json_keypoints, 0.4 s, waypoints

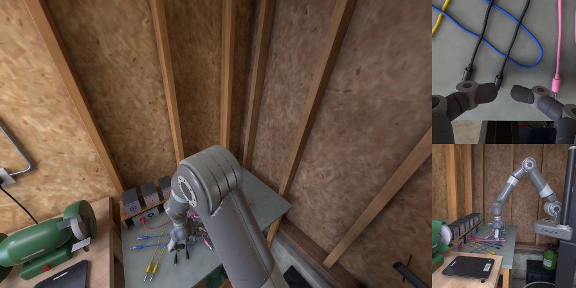R 416 251 59, -5 -4 -100, 43 -90 2, 16, tips 0 -21 158, 30 125 157, 0 19 160, -30 125 157. Base. Camera 30 147 847, 86 -9 -49, -11 -99 0
{"arm": {"points": [422.6, 256.5, 178.4, 408.7, 267.7, 58.4, 424.2, 234.9, 59.0], "thumb": [0.0, -20.7, 158.1], "index": [30.3, 124.7, 157.1], "middle": [0.0, 18.9, 160.0], "ring": [-30.3, 124.7, 156.9]}, "base": [0.0, 0.0, 0.000]}

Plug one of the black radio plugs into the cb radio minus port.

{"arm": {"points": [399.0, 309.6, 155.0, 411.0, 316.9, 34.5, 414.0, 280.7, 38.1], "thumb": [0.0, -21.4, 158.0], "index": [30.3, 124.0, 157.1], "middle": [0.0, 19.3, 159.9], "ring": [-30.3, 125.2, 156.7]}}
